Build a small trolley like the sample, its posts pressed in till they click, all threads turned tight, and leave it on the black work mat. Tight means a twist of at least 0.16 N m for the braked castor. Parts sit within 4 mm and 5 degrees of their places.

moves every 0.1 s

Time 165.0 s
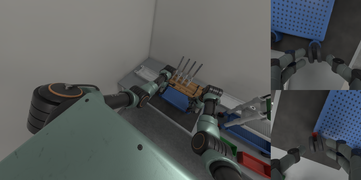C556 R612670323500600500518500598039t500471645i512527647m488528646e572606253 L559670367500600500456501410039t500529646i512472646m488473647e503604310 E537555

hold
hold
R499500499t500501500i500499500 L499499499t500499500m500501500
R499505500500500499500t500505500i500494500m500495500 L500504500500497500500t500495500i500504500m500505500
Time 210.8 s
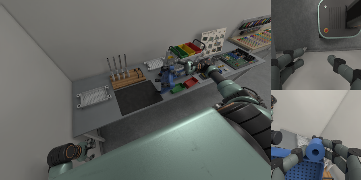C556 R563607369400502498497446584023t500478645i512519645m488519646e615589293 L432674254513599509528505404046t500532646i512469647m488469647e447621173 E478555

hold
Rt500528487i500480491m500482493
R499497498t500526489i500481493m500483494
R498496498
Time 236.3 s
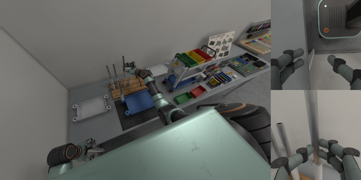C556 R480633408430520569570497571006t500488645i512513647m488510646e547624293 L432674254513599509528505404046t500532646i512469647m488469647e447621173 E478555

R545467497500513497500m500490496
R546472488499513498500
R546477478498513499500
R544482471498513499500
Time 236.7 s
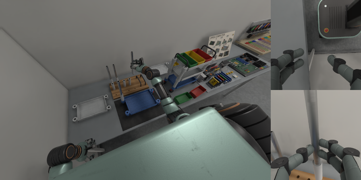C556 R498622402445523580581496558006t500488645i512513647m488510646e559627286 L432674254513599509528505404046t500532646i512469647m488469647e447621173 E478555

R543487465498514500500
R542490463499514501500
R541494461500514501500
R539497460501514501500
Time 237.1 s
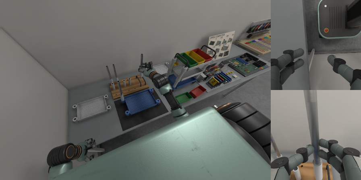C556 R516619387461524589591496541006t500488645i512513647m488510646e574628271 L432674254513599509528505404046t500532646i512469647m488469647e447621173 E478555

R539502459501515502500
R538505459502515502500
R535509462503514502500
R531513466503513502500
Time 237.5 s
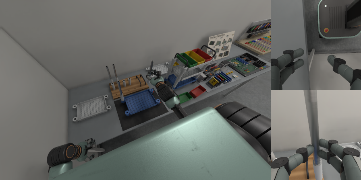C556 R531621372479520595597498522006t500488645i512513647m488510646e585625253 L432674254513599509528505404046t500532646i512469647m488469647e447621173 E478555

R523514474503511502500
R517514482502509502500
R508508492i500483492
R503503497
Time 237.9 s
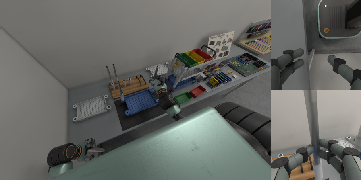C556 R537626366488518598599500513006t500488645i512513647m488510646e586623242 L432674255513599509528505404046t500532646i512469647m488469647e447621173 E478555

hold
R500499500500501500500
hold
hold
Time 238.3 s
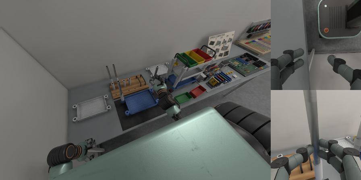C556 R537626366489518598599500512006t500488645i512513647m488510646e585624241 L432674254513599509528505404046t500532646i512469647m488469647e447621173 E478555

R500502498496500500500
R500505496492500501500
R500507496492499501500
R500509497494499500500
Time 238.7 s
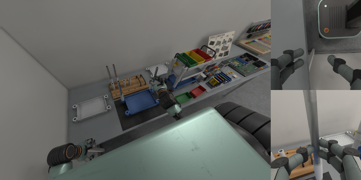C556 R537628365488526596599502512006t500488645i512513647m488510646e586623242 L432674254513599509528505404046t500532646i512469647m488469647e447621173 E478555

R500507498
hold
hold
hold
R500500499
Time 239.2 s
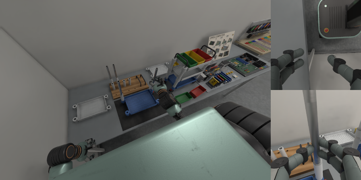C556 R537630364488528595599502512006t500488645i512513647m488510646e586623242 L432674254513599509528505404046t500532646i512469647m488469647e447621173 E478555

R500502499500500501500
R500504499
R500505500
R500505500
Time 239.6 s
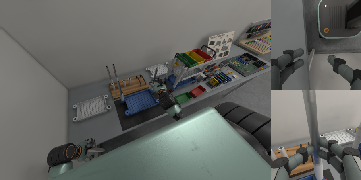C556 R537631364487528595599503513006t500488645i512512646m488510646e586623242 L432674255513599509528505404046t500532646i512469647m488469647e447621173 E478555

R500499500
hold
hold
hold
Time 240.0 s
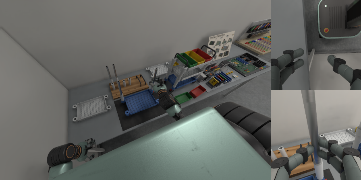C556 R537631364487528595599503512006t500488645i512512646m488510646e586623242 L432674254513599509528505404046t500532646i512469647m488469647e447621173 E478555

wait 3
R500500500
hold
R499501500
R499501499
R499501498
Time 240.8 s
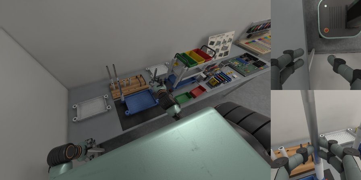C556 R537631365487528595599503512006t500488645i512512646m488510646e585623242 L432674254513599509528505404046t500532646i512469647m488469647e447621173 E478555

R500501498
R502501499
R503500499
R503500500i500483492m500491496
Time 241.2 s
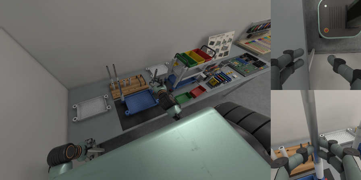C556 R537631364487528595599503512006t500488645i512512646m488510646e586623241 L432674254513599509528505404046t500532646i512469647m488469647e447621173 E478555

R502501501
R501501502
R500501503
R499500503
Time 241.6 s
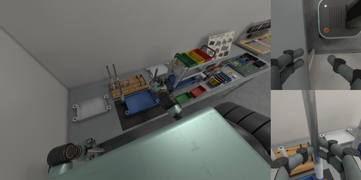C556 R538631364487528595599503512006t500488645i512512646m488510646e587623242 L432674255513599509528505404046t500532646i512469647m488469647e447621173 E478555

hold
R498501500
R498501499
R499500498
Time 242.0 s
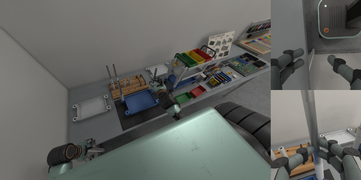C556 R537631365487528595599503512006t500488645i512512646m488510646e585623242 L432674255513599509528505404046t500532646i512469647m488469647e447621173 E478555

R501500498
hold
R501500500
hold
